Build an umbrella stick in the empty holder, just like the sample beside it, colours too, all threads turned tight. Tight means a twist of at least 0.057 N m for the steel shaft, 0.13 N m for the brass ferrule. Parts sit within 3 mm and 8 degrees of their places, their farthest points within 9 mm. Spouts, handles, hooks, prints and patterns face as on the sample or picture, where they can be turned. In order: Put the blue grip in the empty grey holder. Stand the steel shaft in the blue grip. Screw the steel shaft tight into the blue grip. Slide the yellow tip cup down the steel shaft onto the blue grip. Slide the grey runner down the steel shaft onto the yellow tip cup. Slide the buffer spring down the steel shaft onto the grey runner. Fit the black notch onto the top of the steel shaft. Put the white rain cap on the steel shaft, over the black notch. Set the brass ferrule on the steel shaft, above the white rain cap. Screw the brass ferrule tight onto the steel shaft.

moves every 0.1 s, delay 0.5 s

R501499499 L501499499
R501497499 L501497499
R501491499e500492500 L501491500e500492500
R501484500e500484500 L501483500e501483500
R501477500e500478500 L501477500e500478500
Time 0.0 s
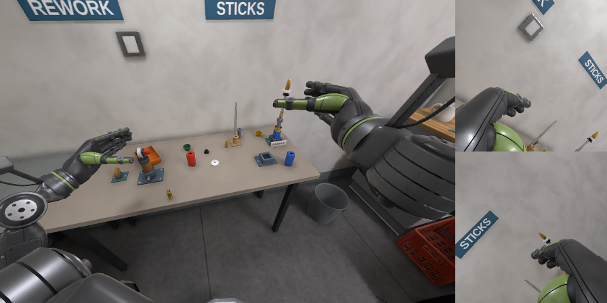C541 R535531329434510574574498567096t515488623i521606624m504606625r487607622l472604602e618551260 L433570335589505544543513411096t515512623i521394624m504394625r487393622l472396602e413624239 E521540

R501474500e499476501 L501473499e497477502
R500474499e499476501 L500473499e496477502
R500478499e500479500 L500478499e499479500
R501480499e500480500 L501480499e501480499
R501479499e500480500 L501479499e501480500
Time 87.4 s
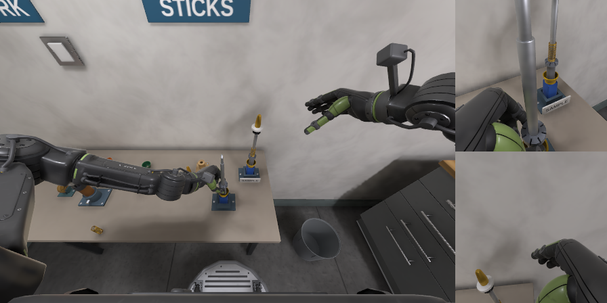C549 R556567338437574523534499594096t515488623i521606624m504606625r487607622l472604602e632550253 L497636322552585492483500401008t515471624i515438625m507456566r490458559l479460554e398564295 E500549

Lt501500500i500501500
Lt500502500i500498500
Lt500504500i500496500
Lt500504500i500496500
Lt500502500i500496500m500500501r500500501l500500501
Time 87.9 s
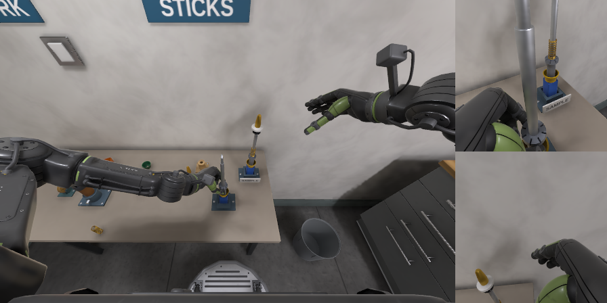C549 R556567338437574523534499594096t515488623i521606624m504606625r487607622l472604602e632550253 L497636323552585492484501401008t515471624i515438625m507456566r490458559l479460554e398564296 E500549

Lm500500502r500501503l500500502
Lm500499504r500501505
Lm500499504l500500502
Lm499499504r500501503l500500502
Lr500500502
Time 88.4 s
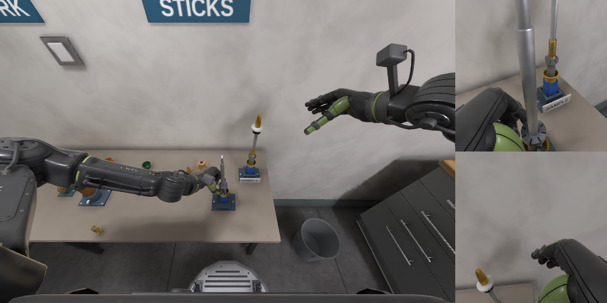C549 R556567338437574523534499594096t515488623i521606624m504606625r487607622l472604602e632550253 L497636323552585492484501401014t515475624i515434625m507456566r490458559l479460554e398564296 E500549

Lm500500502l500500502
Lr500500501
L498499499t500509500i500491500m500500501
L496499500m500501501l501501501
L491496501l501501501
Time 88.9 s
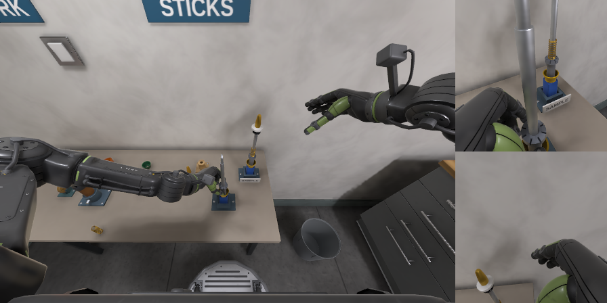C549 R556567338437574523534499594096t515488623i521606624m504606625r487607622l472604602e632550253 L497636323552585492484501401016t515475624i515432625m506456572r490459565l478460558e398564296 E500549

L484492502m500501501
L476492501500499500500
L467494501500496499500e477490480
L471496499500496499500e478499478
L486498499e485512482
L497500499e491520486
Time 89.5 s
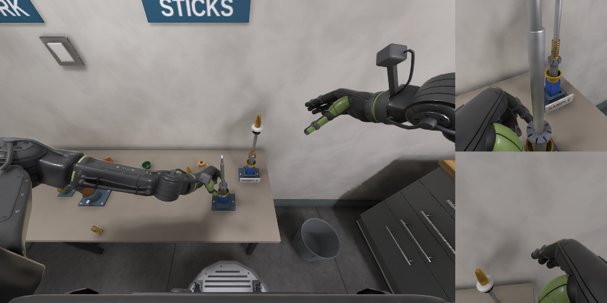C549 R556567338437574523534499594096t515488623i521606624m504606625r487607622l472604602e632550253 L495635323552585492484500401028t515483624i515423625m506456574r490460566l479461559e396563294 E500549

Le494522487
L499500500e495523486
Le496523486
Le497523486
Le500523487
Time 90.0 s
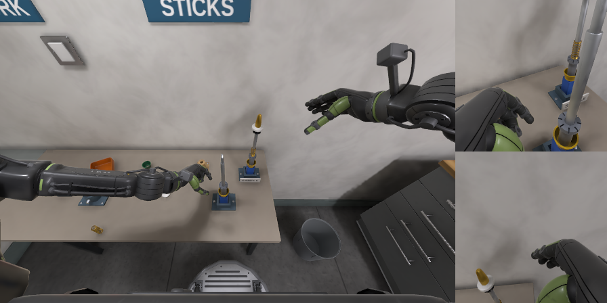C549 R556566338437574523534499594096t515488623i521606624m504606625r487607622l472604602e633550253 L484633324553584494488500401028t515484624i515423625m506457574r490460566l479461559e386565283 E500549

Le500523486
Le501523486
L499500499501500501500e503523486
Le504523486
Le505523486
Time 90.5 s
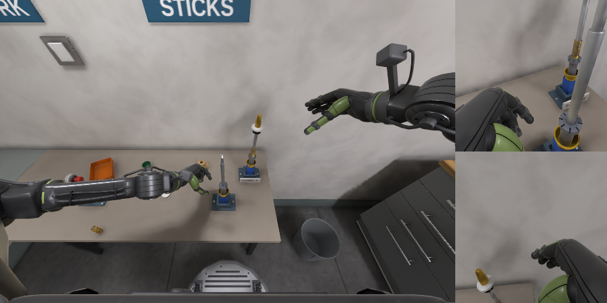C549 R556567338437574523534499594096t515488623i521606624m504606625r487607622l472604602e632550253 L484633324553584494488500401028t515484624i515423625m506457574r490460566l479461559e383577276 E500549

Le507525485
Le509526484
Le511526484
L501500498e513527483
Le516528482
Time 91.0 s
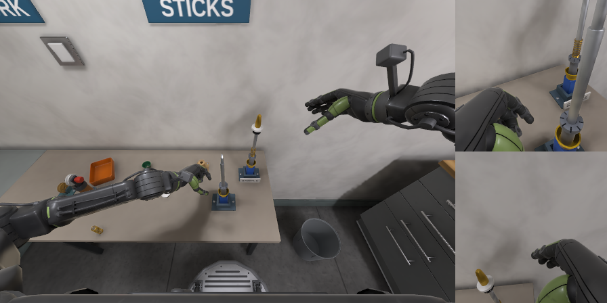C549 R556567338437574523534499594096t515488623i521606624m504606625r487607622l472604602e632550253 L483633324553585494488501401028t515484624i515423625m506457574r490460566l479461559e385590268 E500549

Le519528482
Le522528482
L499500499t500496500i500503500e524527481
L484504496500495500500t500495500e509515474
L466509491500489499500t500497500e489499464
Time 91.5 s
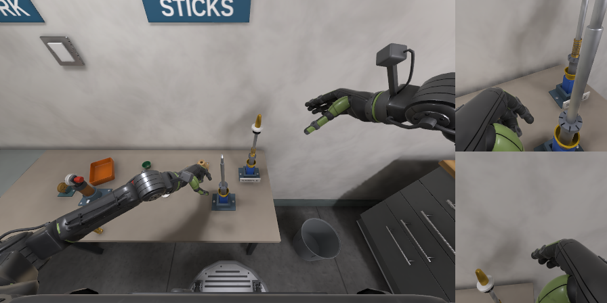C549 R556567339437574523534499594096t515488623i521606624m504606625r487607622l472604602e632550253 L484633324553585494488501401028t515484624i515423625m506457574r490460566l479461559e391604259 E500549

L456514486501486498500t500497500i500503500e480490455
L454518482501484498500t499500500i500501500e482488449
L456519477500483498500t499500500
L457517474500482498500t500501500
L457516472501482498500
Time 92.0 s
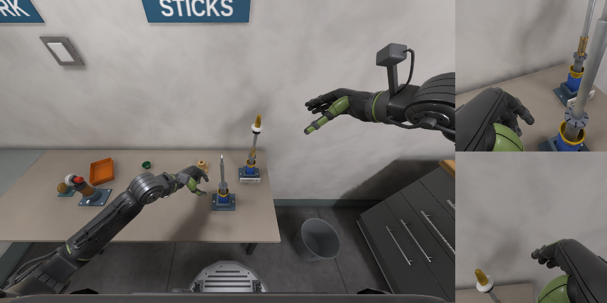C549 R556567339437574523534499594096t515488623i521606624m504606625r487607622l472604602e632550253 L476635323554584498496500400023t515480624i515425625m506457574r490460566l479461559e396613244 E500549

L459515470501483498500
L459513469500483498500
L459512469500482498500
L458511468501481499500
L458510468501482499500
